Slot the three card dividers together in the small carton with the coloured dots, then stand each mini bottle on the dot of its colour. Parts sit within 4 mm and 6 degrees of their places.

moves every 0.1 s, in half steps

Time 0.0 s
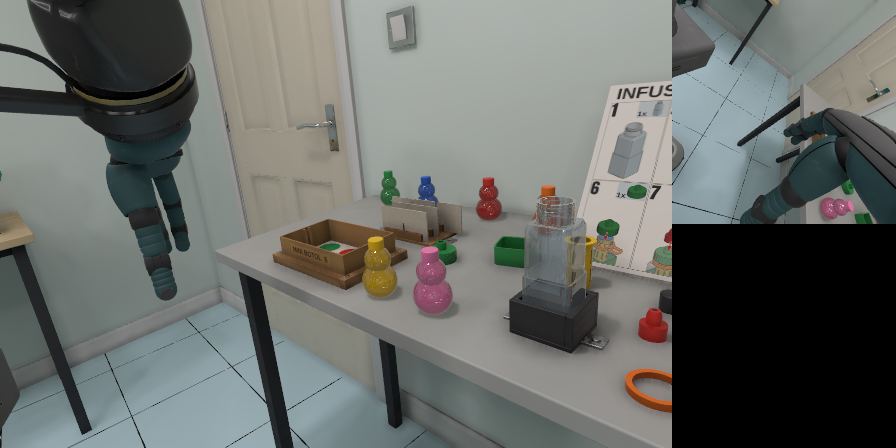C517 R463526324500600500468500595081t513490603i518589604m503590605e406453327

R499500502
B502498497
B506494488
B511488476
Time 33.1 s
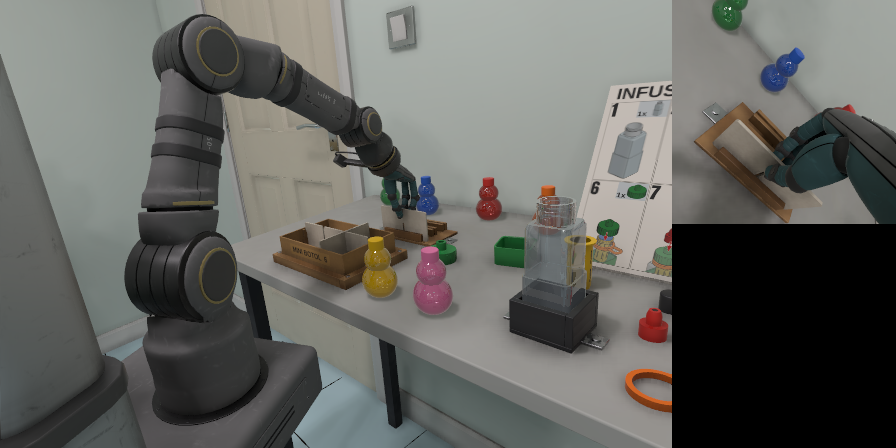C517 R526563462500600500577500564000t513532604i518545604m503545604e458485391

Rt500508498i500493499m500495498
Rt500510498i500493499m501494498
Rt500512497i500493498
Rt500514495i499493496m501494497
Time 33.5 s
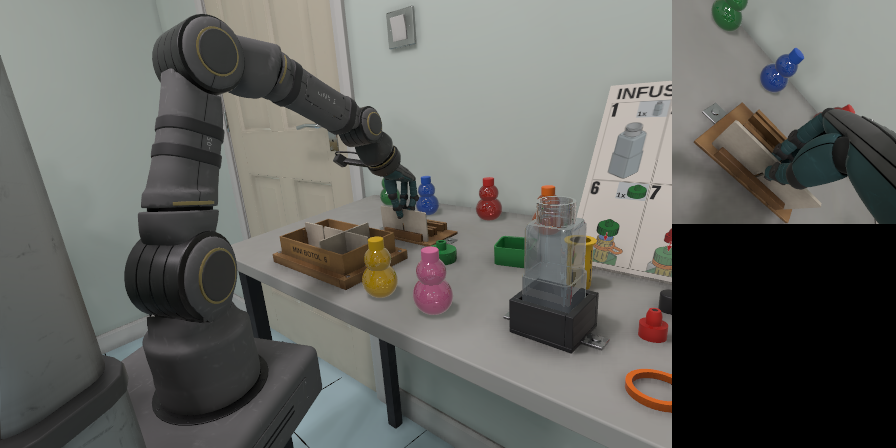C517 R526563462500600500577500564000t513532605i519543606m504544605e458485391

hold
hold
hold
Rt498503498i499500499m499500499
R502496501t498504497m498500498
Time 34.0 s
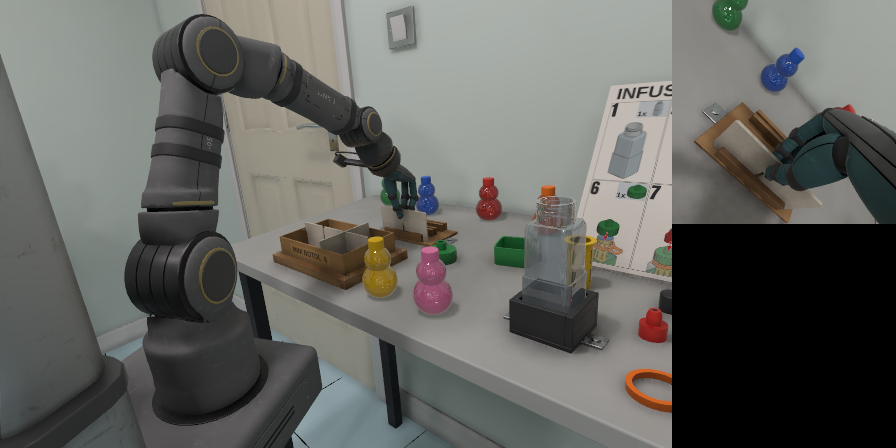C517 R526563462500600500577500564000t512532605i517545604m504545604e458485391

R502476501t499506496m498500498
R502450501t500508496i500497499m498498498
R502422501t500509497i500495499m499497499
R500408500500502500500t501510498i500494499m501495499
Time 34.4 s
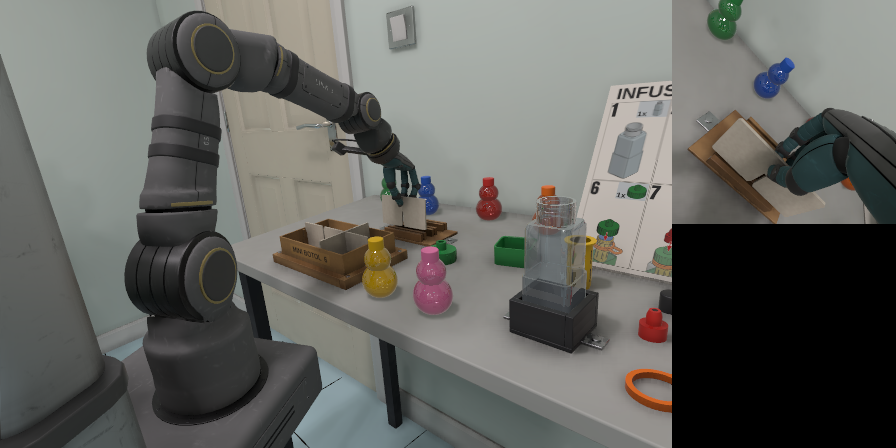C517 R526555462500600500577500564000t512534603i517545605m501545603e458485389

R494414498500514500500
R485432494500530500500
R473452492500544500500
R463468490500550500500
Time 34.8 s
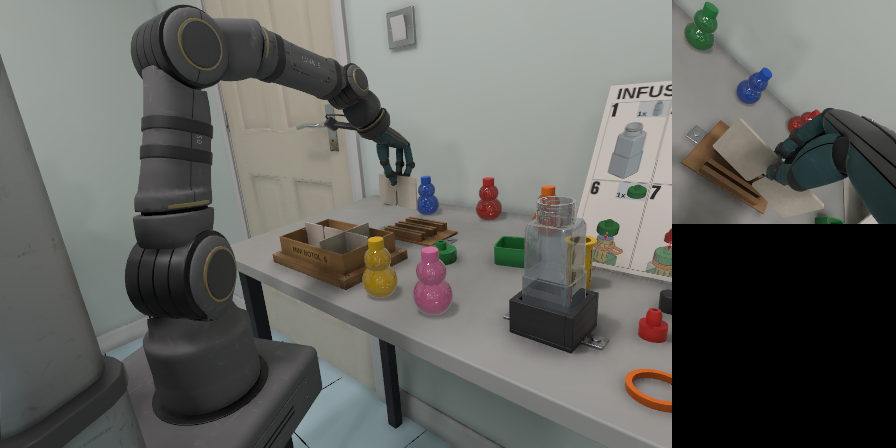C517 R523545461499600500586500551000t512534604i517545605m502545604e455483386

R457478489500554500500
R453486488500554500500
R451492487498556499500
R451494487498554499500
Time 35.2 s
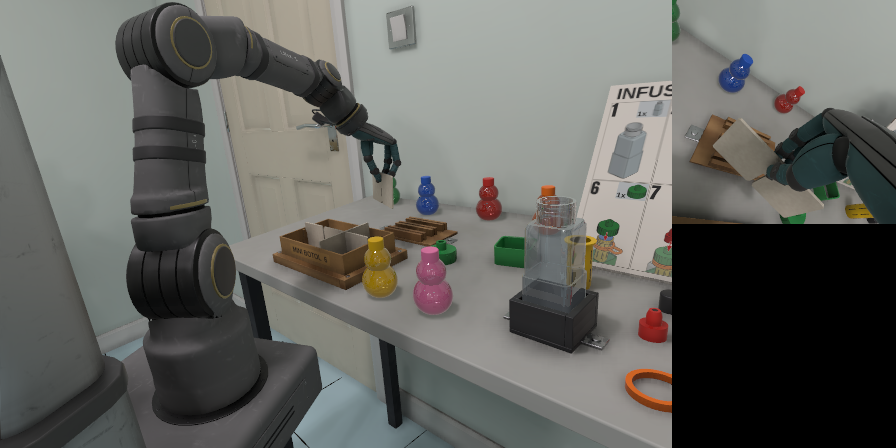C517 R516543459499600500597501524000t512534604i517545605m502545604e452483384

R451496487500554500500
R451496489500554500500
R451498487500556500500
R451500487498556499500
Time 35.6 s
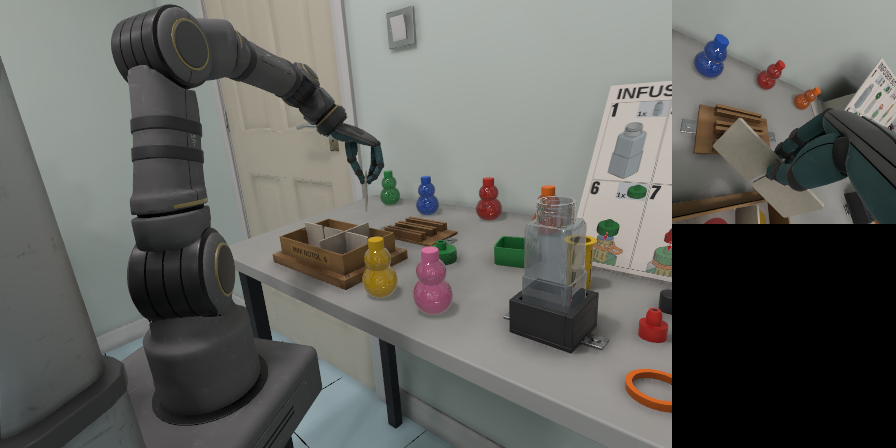C517 R509542458499600500600501499000t512534604i517545605m502545604e450483385

R449500487498554499500
R449500487500554500500
R449500487500554500500
R451500487500554500500
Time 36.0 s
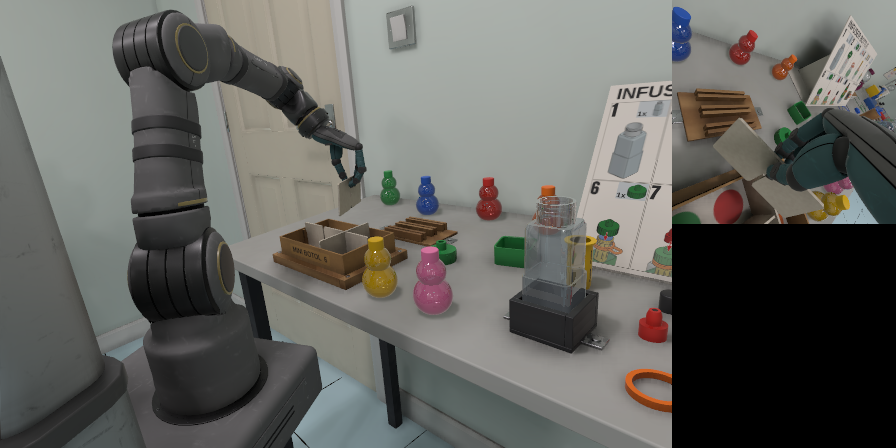C517 R500542455500600500594500466000t512534604i517545605m502545604e449483388

R451500489500554500500
R451502489499554502500
R451502487497554501500
R451506487497554501500
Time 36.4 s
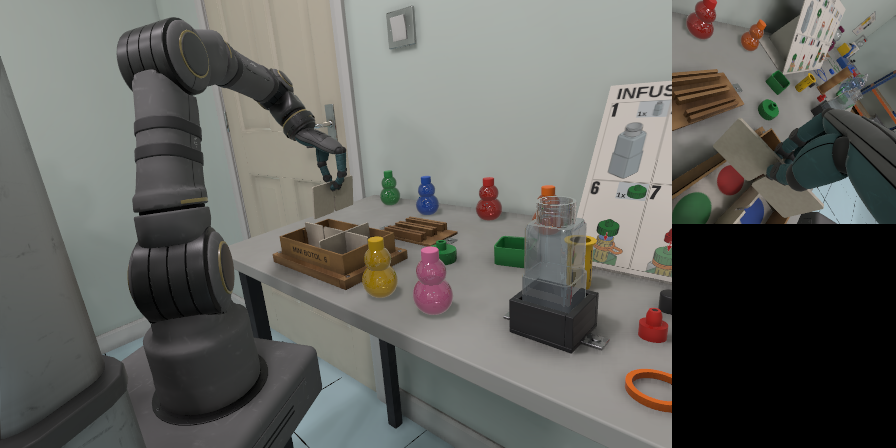C517 R492542453500600500580500440000t512534604i517545605m502545604e448485392

R458512488498548499500
R467520491500540500500
R481518495500526500500
hold
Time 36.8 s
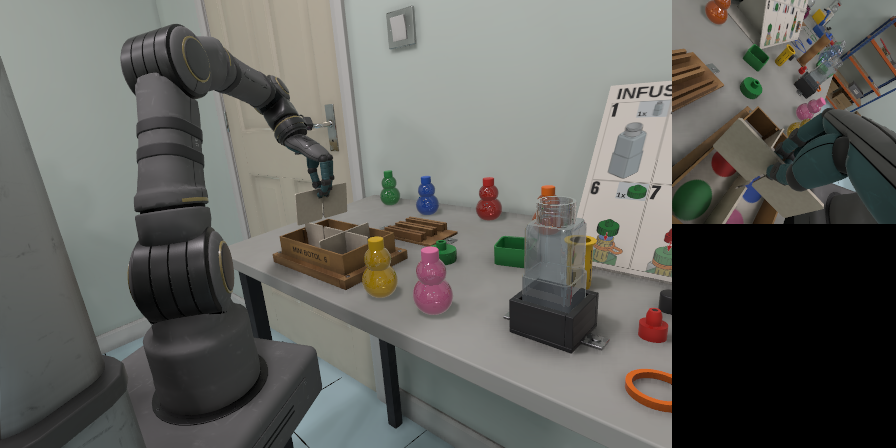C517 R487545452500600500566500424000t512534604i518545605m502545604e447486395

R496504499
hold
hold
hold
R497508497497492492500
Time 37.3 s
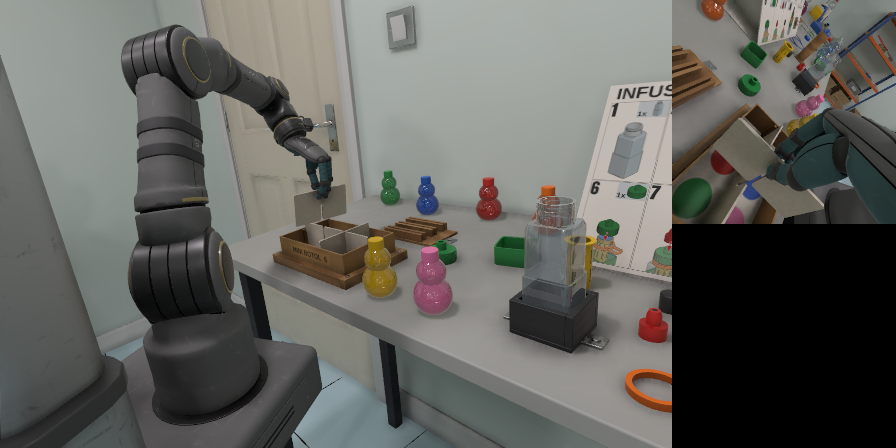C517 R486545452500600500565500424000t512534604i517545605m502545604e447486395

R494514493495484485500
R494520493495484485500
R497522497
R501522498498496495500
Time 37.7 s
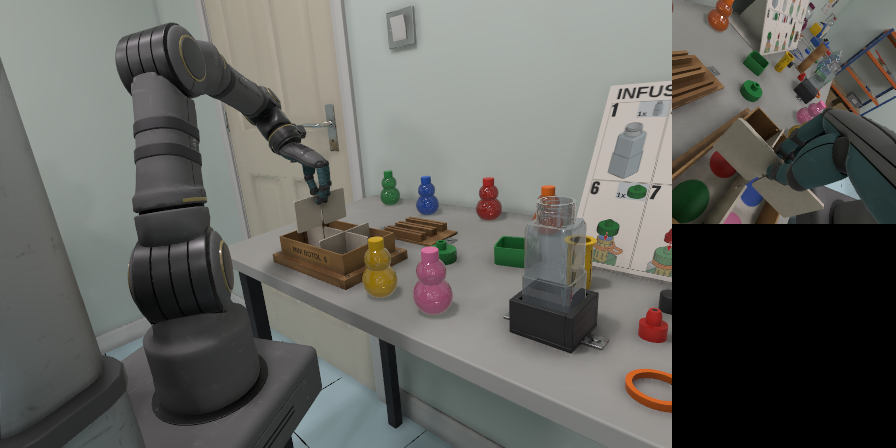C517 R486548451507600498569494428000t512534604i517545605m502545604e446485394

R500522500
R500520500
R500520500
R500526500t499502499i500497498m502499500
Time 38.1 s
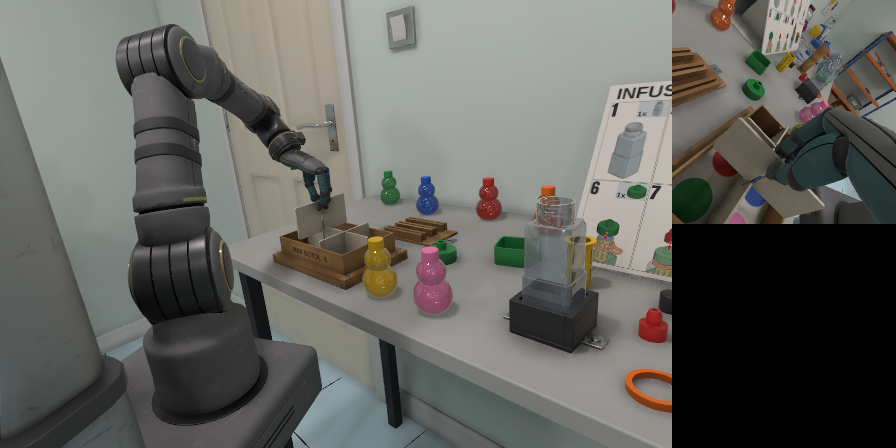C517 R486551451508600497570493429000t512534604i517545605m502544604e446486395

R502534501i500498498m503498499
R502538501t500504498
R502540501t501507497i500496497m501496498
R500528500t501509497i500495498
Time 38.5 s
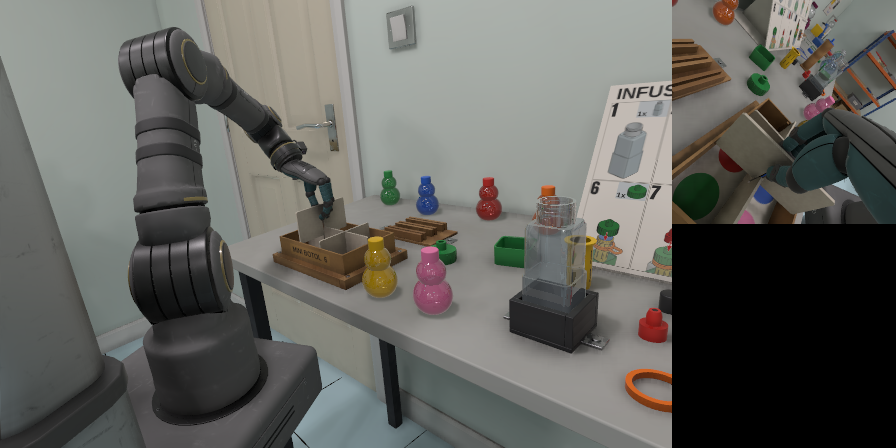C517 R486556451508600497570492429000t512533604i518545604m505545604e445486396

Rt502510497i500494498m498495498
hold
hold
hold
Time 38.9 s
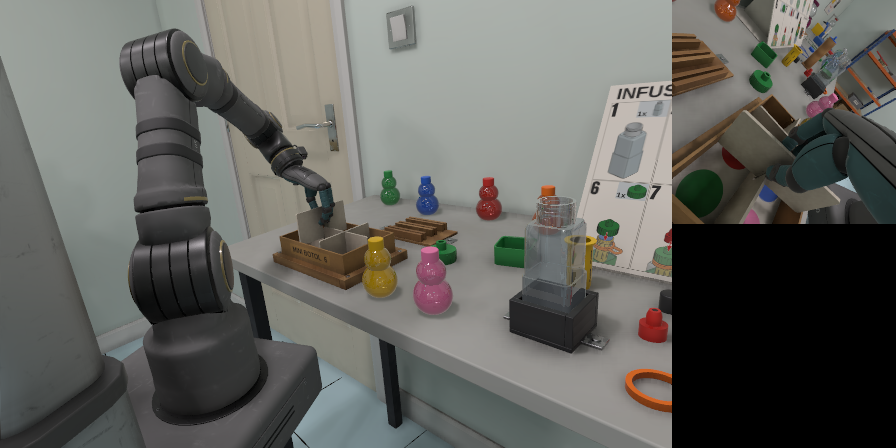C517 R485558451508600497570493429000t512533604i518544604m503544604e445487397

hold
R502502501t500501500i499500500m501500500
Rt499500500i499500500m501500500
Rt500499500i500501500m500501500
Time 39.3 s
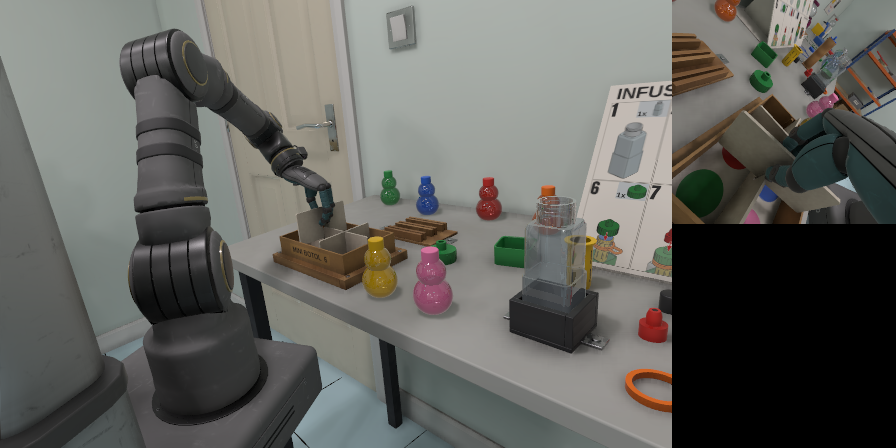C517 R485559451508600497570493429001t512531605i518545604m504545604e445487397

Rt500499500i501502500m499502500
R503498499t500498500i501502500m499502500
R503490499t500497500i501503500m500503500
R503466499t501492500i500509501m500510501
R502444501501500503500t501487500i500515501m500515501
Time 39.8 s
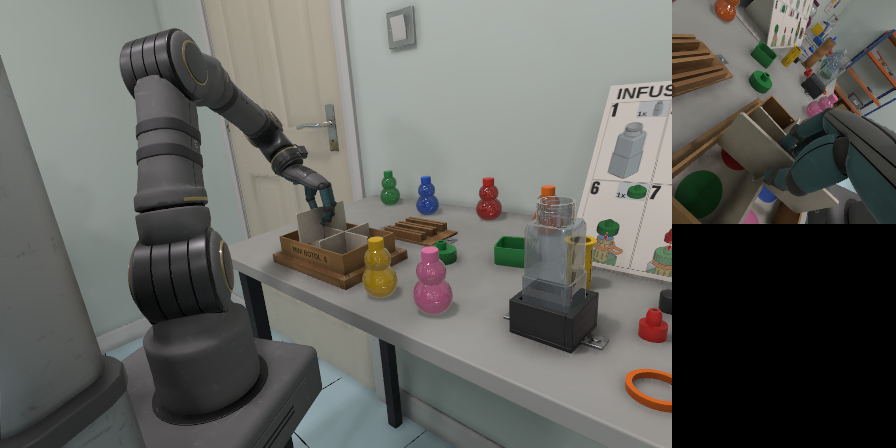C517 R486557451508600497570493429009t512528605i519549604m503549605e446487397

R502438501503496510500t501486500i499516501m500516501
R502444501504490517500
R502464501504468517500t500494500
R502480501502444512500
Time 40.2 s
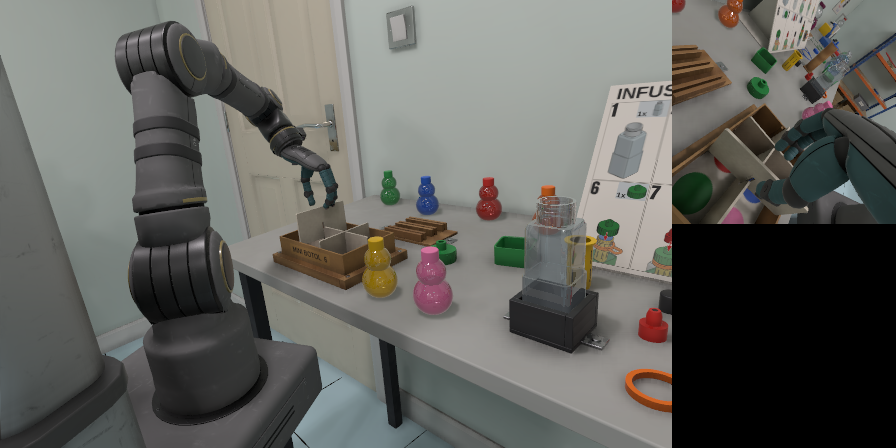C517 R485548451501600499574499433038t513514605i518565605m503565606e446485392

R502492501500426504500
R502498501500418500500
R502498501500416500500
R500500500500414500500
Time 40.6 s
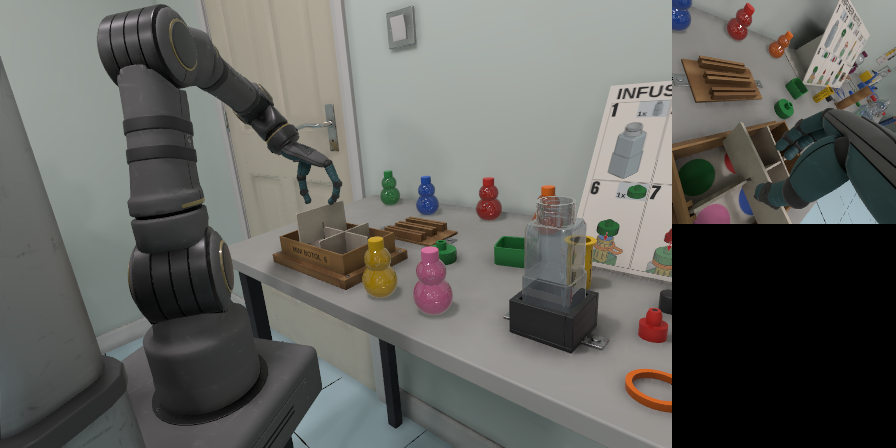C517 R486548451500600500595500468039t513513605i518565605m503565606e447482382

R500500500500414500500
R500500500502414501500
R500500500502416501500
R503498499500416500500e521502425
